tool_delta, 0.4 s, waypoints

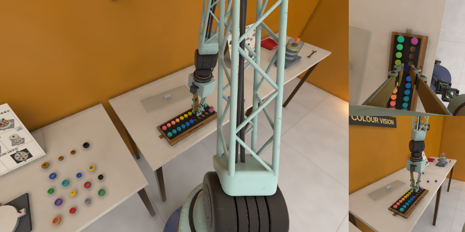R 138 705 654, 1 100 2, 58 1 -82, 23. Camera 1645, 0 76 65, 100 0 0

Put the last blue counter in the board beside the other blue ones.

R480516515499498500477
